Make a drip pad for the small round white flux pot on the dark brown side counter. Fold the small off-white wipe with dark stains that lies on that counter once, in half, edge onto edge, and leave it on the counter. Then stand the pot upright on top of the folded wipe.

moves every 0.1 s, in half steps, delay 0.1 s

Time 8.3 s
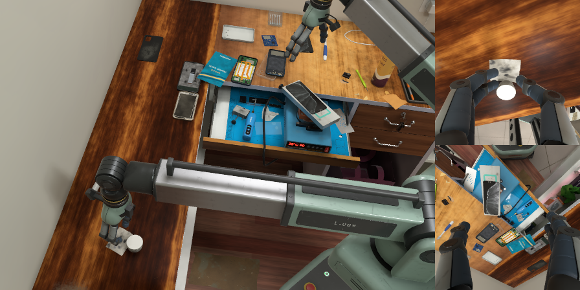C549 R584701523500600500422500437126t500425646i512574647m488574647e602648508 L457758392499600499545501589026t500522646i512479647m488479647e482696390

L498510499t500491497i500507498m500507498
L498510499499500498500t500500501i500501501m500501501
L499510498
L499510498i500498501m500498501
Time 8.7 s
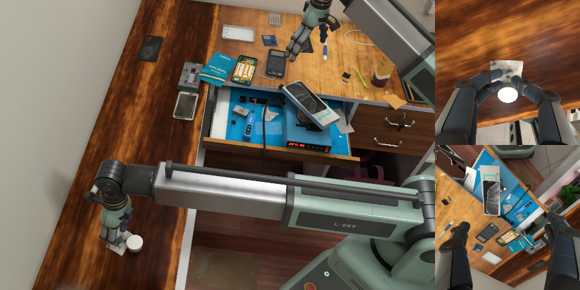C549 R584701523500600500422500437126t500425646i512574647m488574647e602648508 L456760392500600499545501589014t500515645i512484646m488484646e481697390

L500510500
L499508502t500501500
L499508502
L499508502
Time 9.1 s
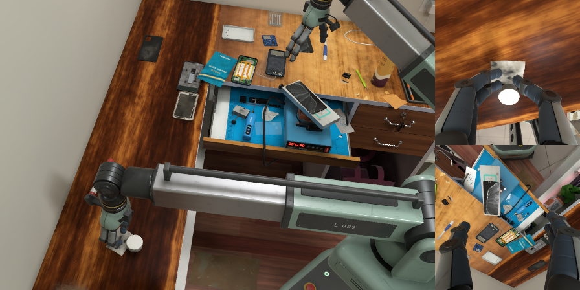C549 R584701523500600500422500437126t500425646i512574647m488574647e602648508 L456761391500600499545500589017t500518645i512483647m488483647e481699389

L501508502
L501508502
L501508502
L501510502
